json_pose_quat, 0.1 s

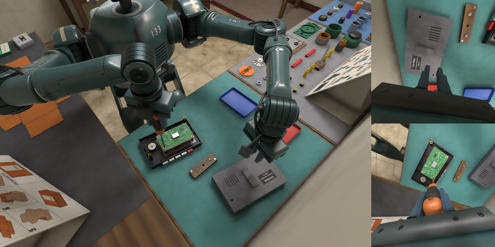R 417 -47 207, -2 1 -100, 65 76 -1, 31. L 580 190 110, 0 0 -100, -100 -7 0, 18. Base. Camera 756 -77 676, -53 18 -83, 39 92 -5
{"right": {"position": [0.417, -0.047, 0.207], "rotation": [0.011, -0.349, -0.937, 0.001], "gripper": 0.031}, "left": {"position": [0.580, 0.190, 0.110], "rotation": [0.001, 0.732, -0.681, 0.001], "gripper": 0.018}, "base": [0.000, 0.000, 0.000]}

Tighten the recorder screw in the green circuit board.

{"right": {"position": [0.417, -0.045, 0.208], "rotation": [0.014, -0.101, -0.995, 0.003], "gripper": 0.001}, "left": {"rotation": [0.000, 0.732, -0.681, 0.002]}}
